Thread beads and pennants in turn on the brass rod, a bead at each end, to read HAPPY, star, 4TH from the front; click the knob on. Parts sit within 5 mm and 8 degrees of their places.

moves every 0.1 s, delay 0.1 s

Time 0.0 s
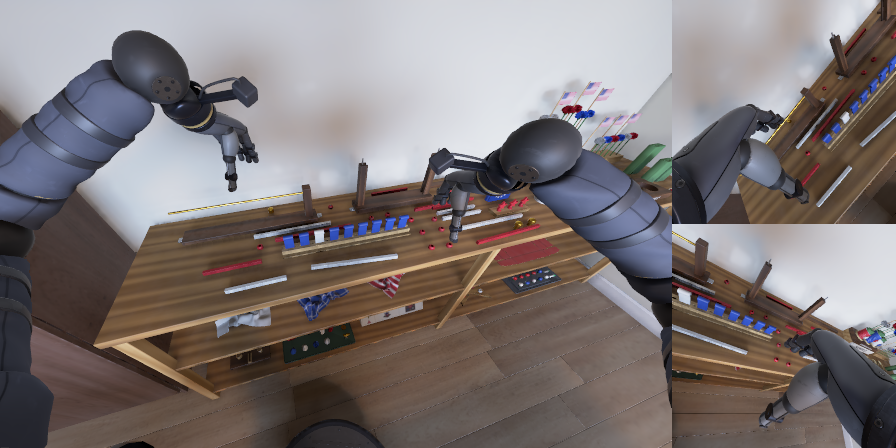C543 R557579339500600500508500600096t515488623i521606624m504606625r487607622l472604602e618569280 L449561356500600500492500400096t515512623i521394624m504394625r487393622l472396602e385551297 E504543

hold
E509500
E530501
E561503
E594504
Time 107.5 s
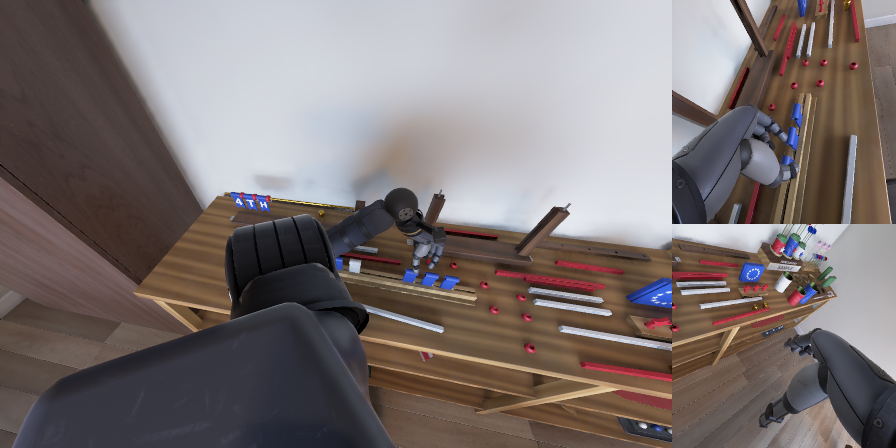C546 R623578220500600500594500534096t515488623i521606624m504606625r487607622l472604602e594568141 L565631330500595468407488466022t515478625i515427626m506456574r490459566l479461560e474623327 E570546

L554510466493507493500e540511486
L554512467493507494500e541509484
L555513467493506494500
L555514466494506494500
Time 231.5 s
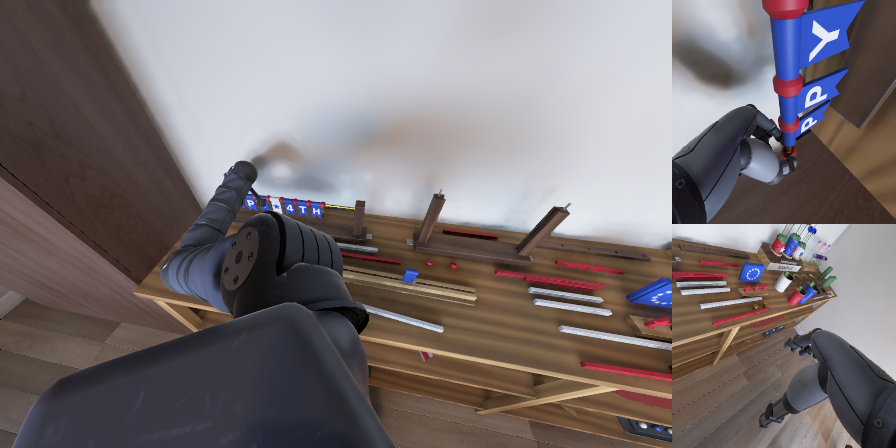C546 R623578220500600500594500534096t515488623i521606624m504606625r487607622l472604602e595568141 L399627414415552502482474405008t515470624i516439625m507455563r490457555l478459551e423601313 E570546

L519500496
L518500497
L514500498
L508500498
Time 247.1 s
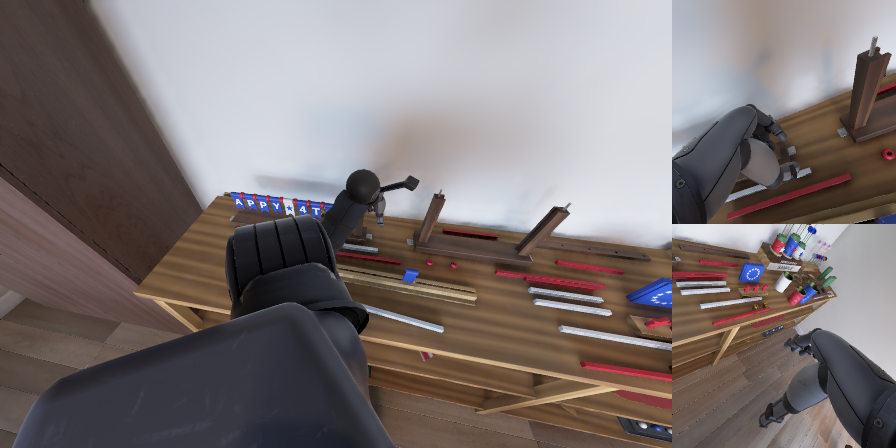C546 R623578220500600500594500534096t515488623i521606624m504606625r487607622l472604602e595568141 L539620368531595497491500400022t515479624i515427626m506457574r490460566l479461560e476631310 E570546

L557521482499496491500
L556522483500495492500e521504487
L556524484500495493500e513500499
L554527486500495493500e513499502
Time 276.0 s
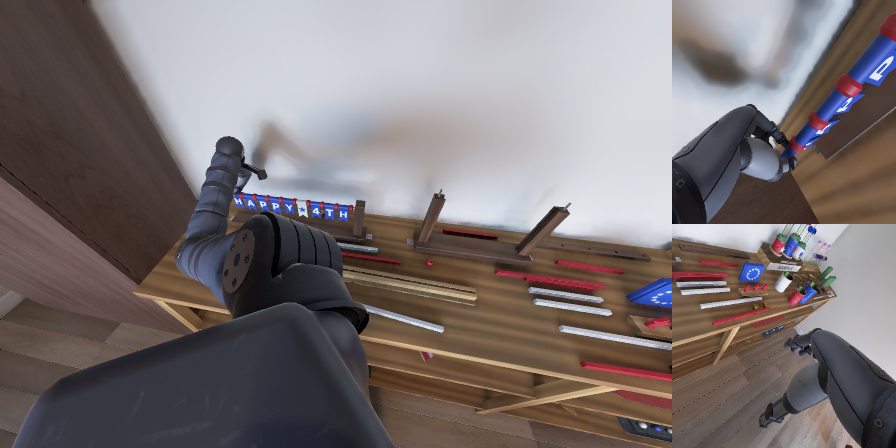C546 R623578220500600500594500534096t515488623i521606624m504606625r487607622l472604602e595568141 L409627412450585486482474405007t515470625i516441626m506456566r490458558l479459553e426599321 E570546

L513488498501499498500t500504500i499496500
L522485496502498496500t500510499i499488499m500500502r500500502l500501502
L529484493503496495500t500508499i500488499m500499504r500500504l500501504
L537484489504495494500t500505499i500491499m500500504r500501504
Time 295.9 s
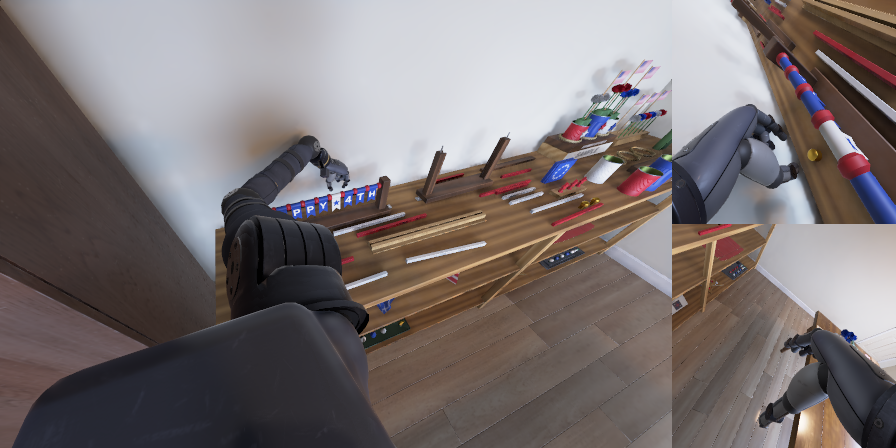C546 R624579220500600500594500534096t515488623i521606624m504606625r487607622l472604602e595568141 L501635430495599515406500465023t515479624i515427625m506456574r490459566l479461559e445589347 E570546

L500507500
L501515501
L501522502499500500500
L501526503
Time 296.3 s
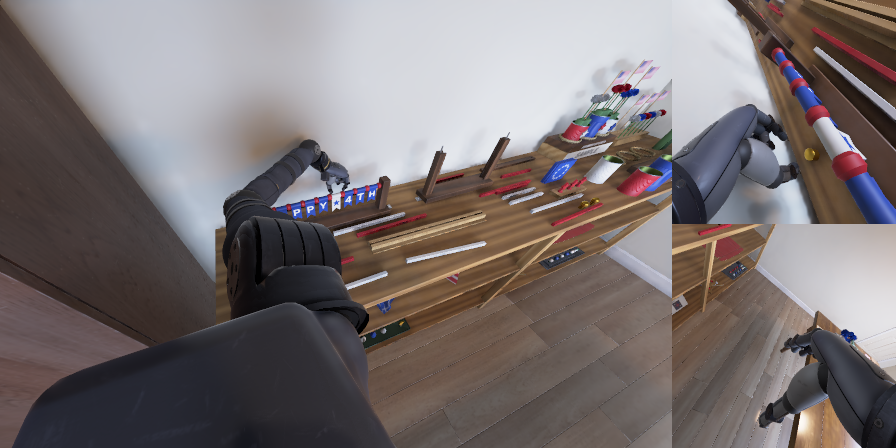C546 R624578220500600500594500534096t515488623i521606624m504606625r487607622l472604602e594568141 L501641431494599514406500465023t515479624i515427625m506456574r490459566l479461559e446590347 E570546

L501529502
L501529502
L501525502
L501520501
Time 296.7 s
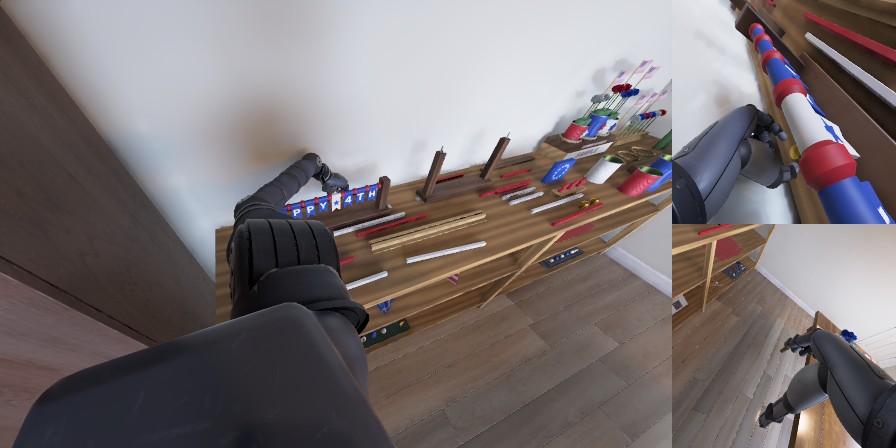C546 R624578220500600500594500534096t515488623i521606624m504606625r487607622l472604602e594568141 L502653432495599514406500465023t515479624i515427625m506456574r490459566l479461559e451594347 E570546

L500514500
L500509500
L500504500
hold
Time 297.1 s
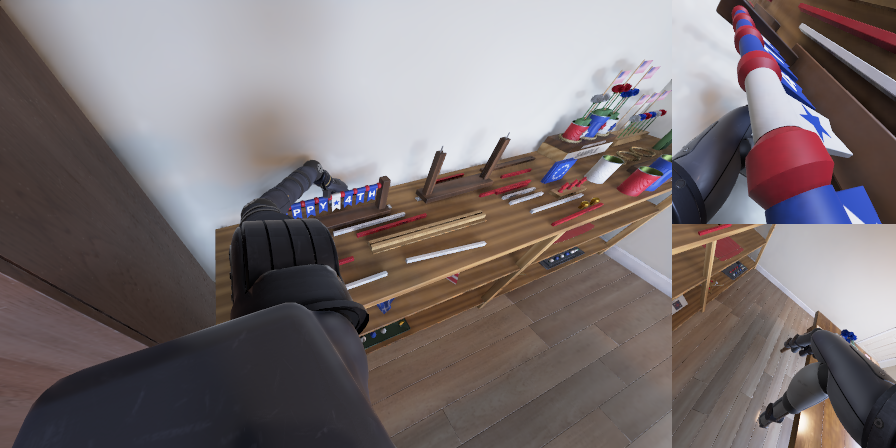C546 R624578220500600500594500534096t515488623i521606624m504606625r487607622l472604602e594568141 L502658432495599514406500465023t515479624i515427625m506456574r490459566l479461559e453596347 E570546

hold
L500499500t500496500i500504500
L499498501t500495500
Li500504500
Lt500496500i500505500
Lt500496500
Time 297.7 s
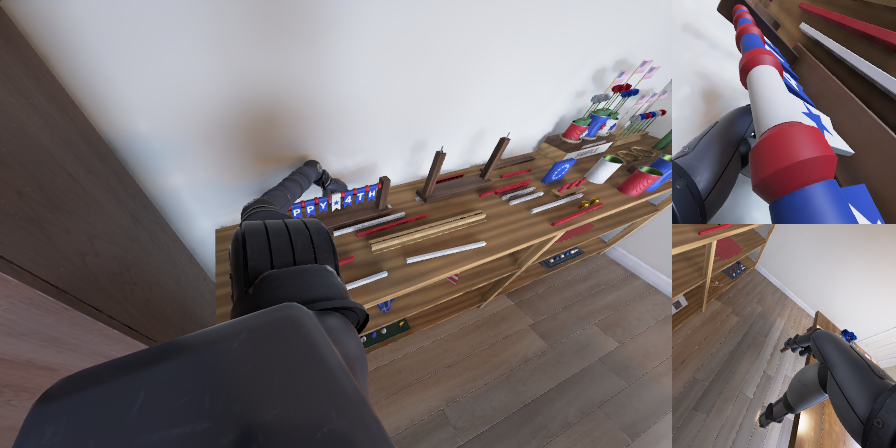C546 R624579220500600500594500534096t515488623i521606624m504606625r487607622l472604602e594568141 L501657432495599514406500465016t515474624i515431625m506456574r490459566l479461559e453596347 E570546

Lt500496500i500505500
Lt500496500i500505500
Lt500496500i500505500
Lt500496499i500504499
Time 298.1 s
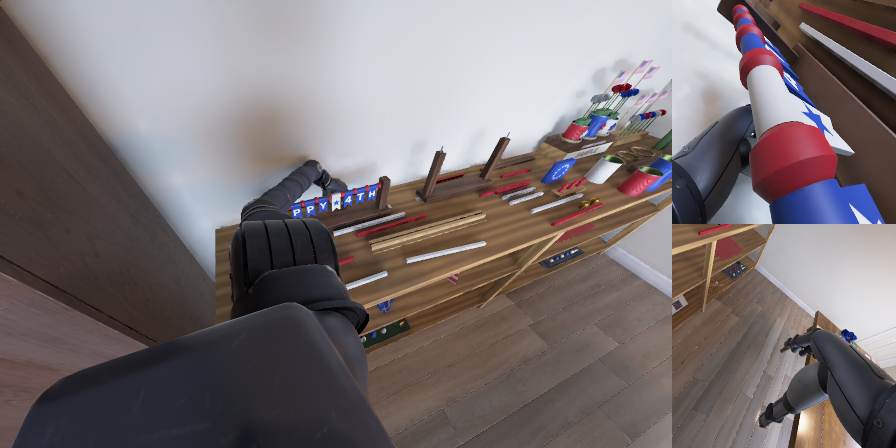C546 R624579220500600500594500534096t515488623i521606624m504606625r487607622l472604602e594568141 L501657432495599514406500465011t515471625i515435626m506456574r490459566l479461559e453596347 E570546

Lt501487496i502512496m500500498r500500498l500499498
Lt502479492i503520492m500500497r500500497l501500497
Lt502478492i503521492
Lt502478492i503522492m500500497r500500497l501499497
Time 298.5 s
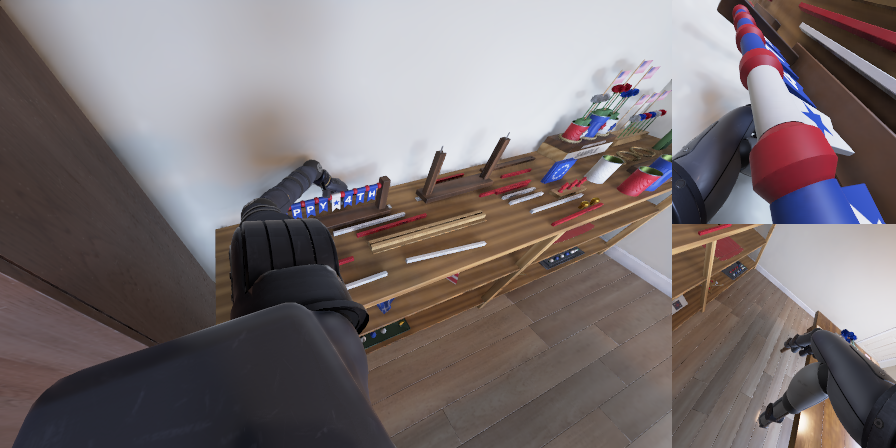C546 R624578220500600500594500534096t515488623i521606624m504606625r487607622l472604602e594568140 L501657432494599514406500465008t515469624i515437625m506456572r490459564l479461557e453596347 E570546

Lm500500497r500500497l501500497
Lm500500497
L500494500m500500497r500500497l500500498
L501488499
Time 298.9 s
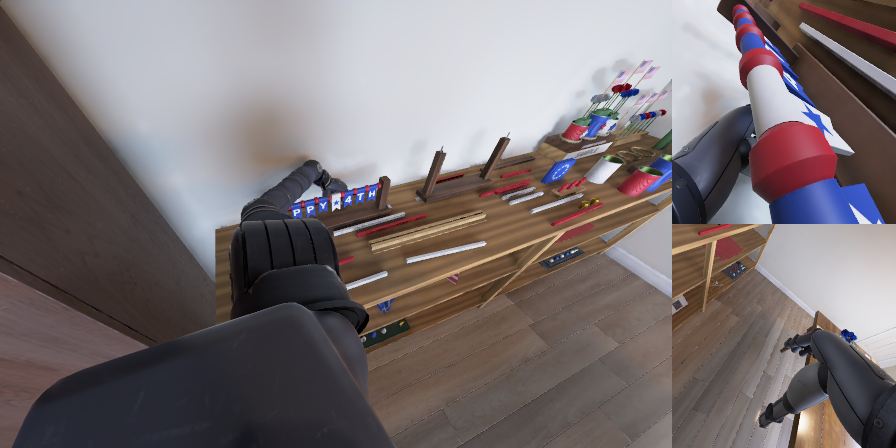C546 R624579220500600500594500534096t515488623i521606624m504606625r487607622l472604602e594568141 L501657432495599514406500465008t515469624i515437625m506456568r490460560l480461554e453596347 E570546

L500481499m500500497r500499497l500499498e490490502
L499475500
L497468498500500498500m500500497
L494465494500500495500i504522492m500500497r499499498l500499499
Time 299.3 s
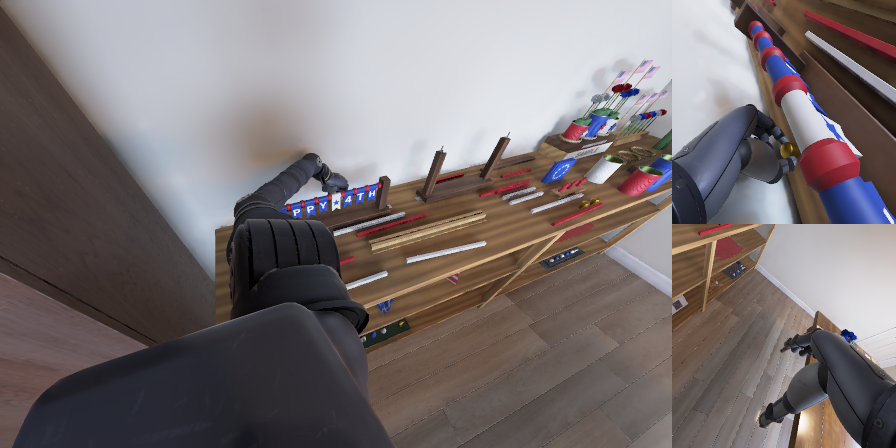C546 R624578220500600500594500534096t515488623i521606624m504606625r487607622l472604602e595568141 L501650432494599514406500465008t515469624i515437625m506456566r490459558l479460552e450592348 E570546

L488467489499500491500
L481469484498499487500
L471474480497498482500
L463478476497496479500
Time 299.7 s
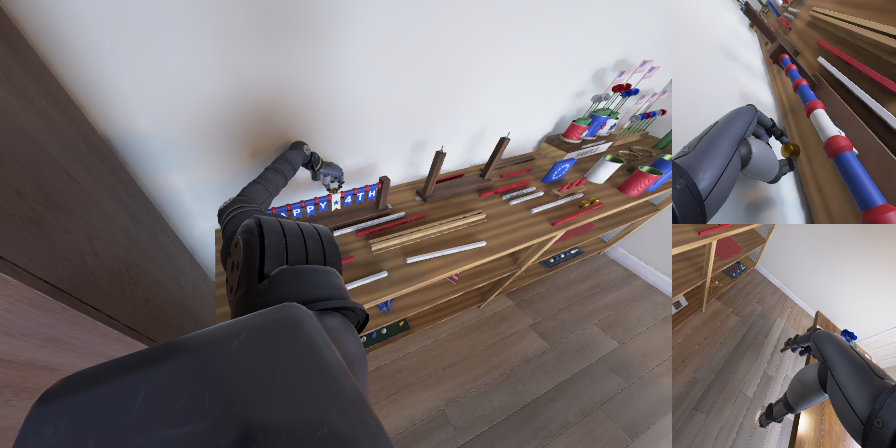C546 R624578220500600500594500534096t515488623i521606624m504606625r487607622l472604602e594568141 L495633426511599513408515464008t515469624i516437625m506456563r490458556l478459551e439595339 E570546

L456481473495493476500
L450482472494490475500e483521460
L448481473493487475500e484518460
L448479473493485476500e487516461
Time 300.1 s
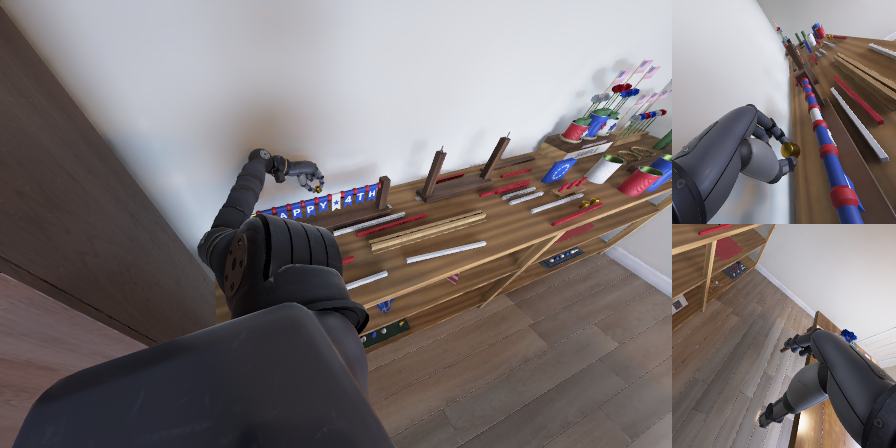C546 R624578220500600500594500534096t515488623i521606624m504606625r487607622l472604602e595568141 L476624415544589510424543451008t515469624i516437625m506456563r490458556l478459551e431604321 E570546

L449475474493483476500e490514460
L450472474494482477500
L452471472495482477500
L454471471497482477500
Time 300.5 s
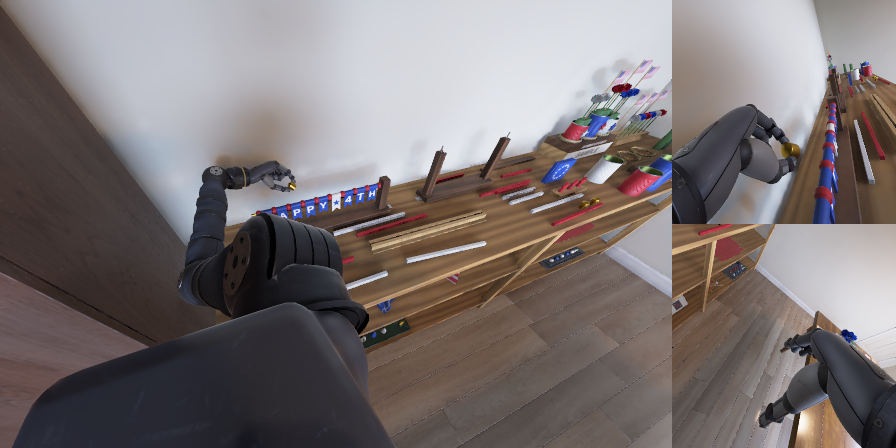C546 R624578220500600500594500534096t515488623i521606624m504606625r487607622l472604602e595568141 L454611403569570518459559430008t515469624i516437625m506456563r490458556l478459551e427610303 E570546

L456478470498483477500
L459488469498485476500
L463502470497488476500
L467517473497490478500
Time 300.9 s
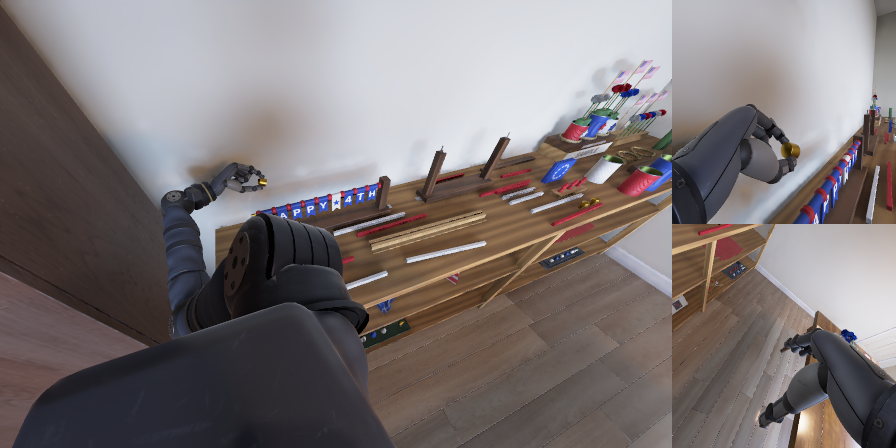C546 R624578220500600500594500534096t515488623i521606624m504606625r487607622l472604602e595568141 L436602391583543535500563423008t515469624i516437625m506456563r490458556l478459551e432617288 E570546

L471531477497493480500
L476540482497495483500
L482542488496497487500
L488540492496499490500
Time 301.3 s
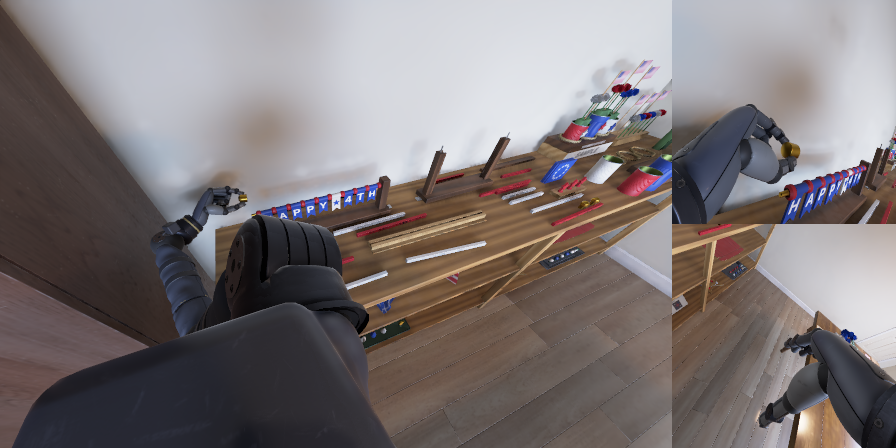C546 R624578220500600500594500534096t515488623i521606624m504606625r487607622l472604602e595568141 L424615381588520543526555421008t515469624i516437625m506456563r490458556l478459551e438622284 E570546

L492532496498500494500
L495524499498501496500
L497513500
hold
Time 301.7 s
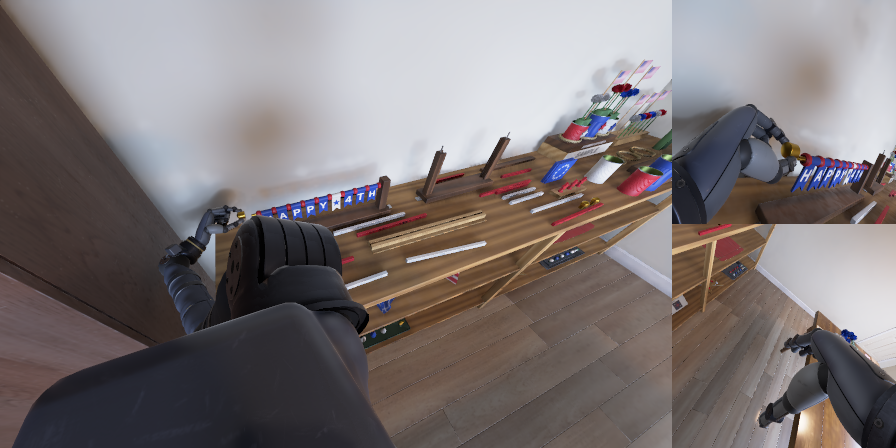C546 R624578220500600500594500534096t515488623i521606624m504606625r487607622l472604602e595568141 L420628380590513542531549419008t515469624i516437625m506456563r490458556l478459551e438622287 E570546

hold
hold
L504500501
L507501503500500501500
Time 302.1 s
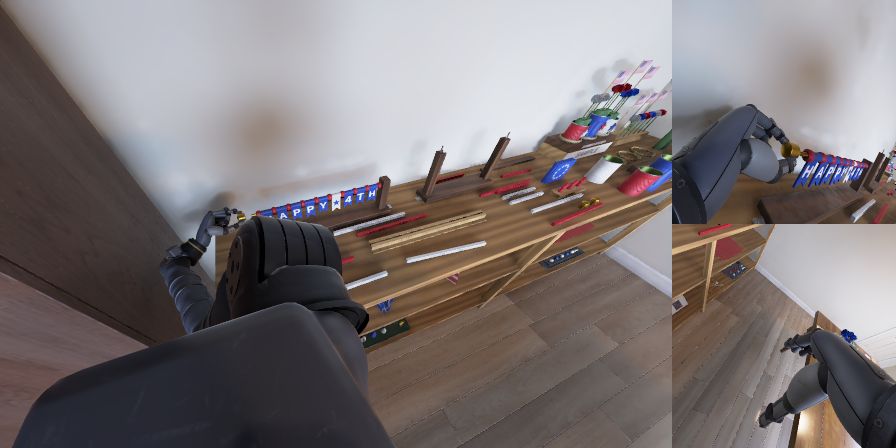C546 R624578220500600500594500534096t515488623i521606624m504606625r487607622l472604602e595568141 L420628380590514542530550419008t515469624i516437625m506456563r490458556l478459551e438623287 E570546

L509501504
L510500504
L510499504
L509499503
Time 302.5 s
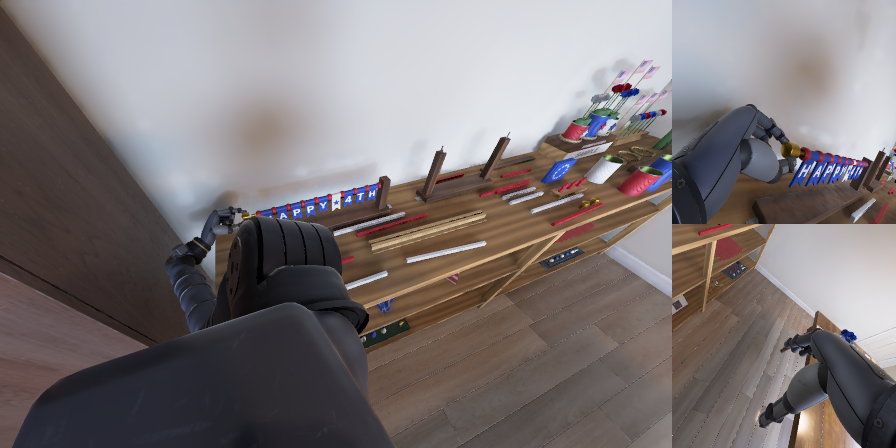C546 R624578220500600500594500534096t515488623i521606624m504606625r487607622l472604602e595568141 L424629381590514542530550419008t515469624i516437625m506456563r490458556l478459551e440624287 E570546

L508500503
L506500503
L503500501
hold
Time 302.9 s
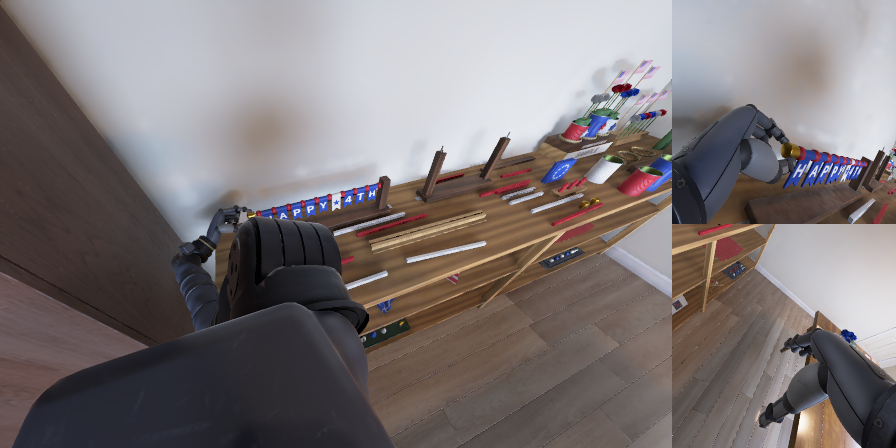C546 R624578220500600500594500534096t515488623i521606624m504606625r487607622l472604602e595568141 L427629383590514542530550419008t514469624i516437625m506456563r490458556l478459551e442625286 E570546

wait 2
Lt502489497i502511497r500499500
Lt500501500i500501500r500500499
Lt500502500i500499500r500501500
Lt500502500i500497500r500501500
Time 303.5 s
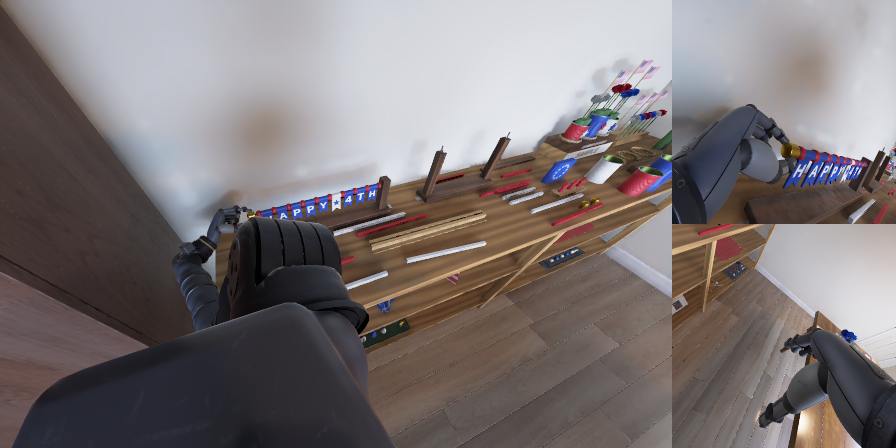C546 R624578220500600500594500534096t515488623i521606624m504606625r487607622l472604602e595568141 L427629383590514542530550419010t514471624i516436626m506456563r490458556l478459551e442625286 E570546

Lt500503500i500496500
Lt501505500i500495500m500501503r500500502l500501502
Lm500501506r500501504l501502503
L499500500m500502507l500501505
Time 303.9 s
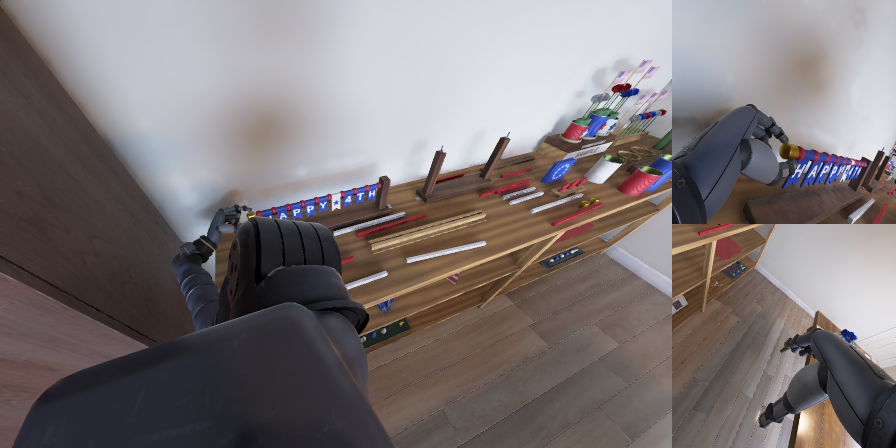C546 R624578220500600500594500534096t515488623i521606624m504606625r487607622l472604602e594568141 L428628383590514542530550419017t514475624i516431625m506456564r490459557l478460552e442625286 E570546

Lm500500506r500501506l500501503
Li499500500m500499506l500500502
Lm500499504r500500504l501500502
L499500499r500500502
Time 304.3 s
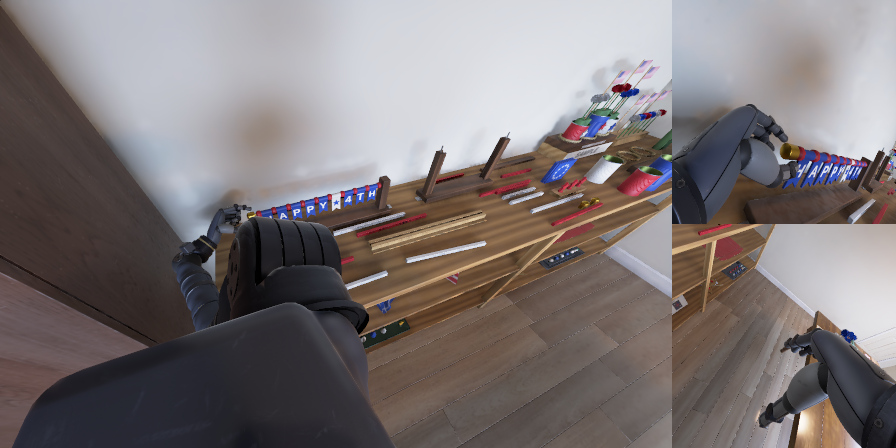C546 R624578220500600500594500534096t515488623i521606624m504606625r487607622l472604602e595568141 L427628383590514542530550419019t515477624i515430626m506457572r490460564l478461556e442625286 E570546

L497500498501499499500m500500501r500500502
L495501496l500500502
L495502494501499498500
L495504491502498496500
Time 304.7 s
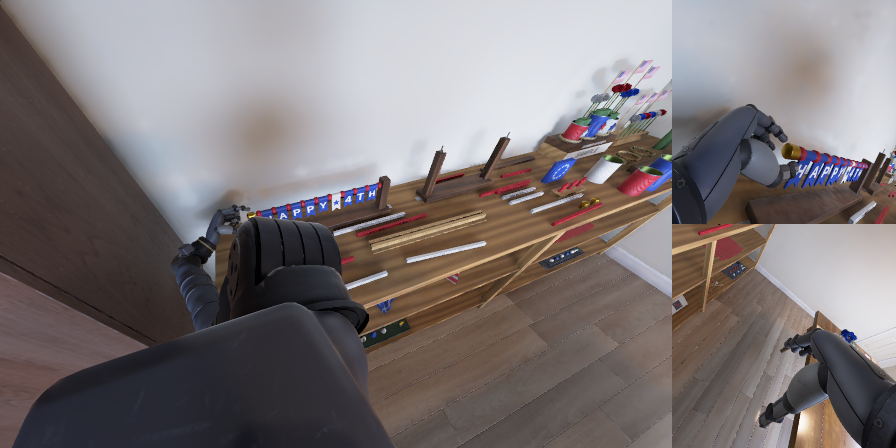C546 R624578220500600500594500534096t515488623i521606624m504606625r487607622l472604602e595568141 L426629382590513543531550419019t515477624i515430626m506457574r490460566l479461558e442625286 E570546

L496505490502497494500
L498506490502496493500
L500506491502496494500
L501504493502497495500e507504493
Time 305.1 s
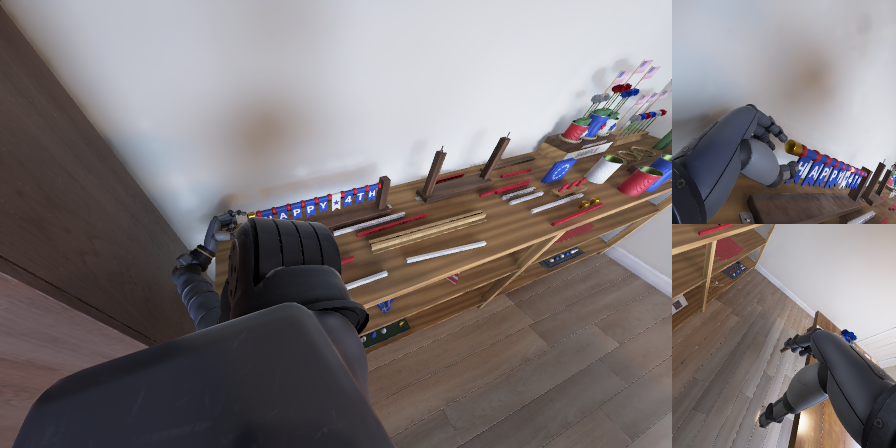C546 R624578220500600500594500534096t515488623i521606624m504606625r487607622l472604602e595568141 L425631377588503547540549423019t515477624i515430626m506457574r490460566l478461559e447627284 E570546

L501502496502498497500
L501501498
hold
L500500500
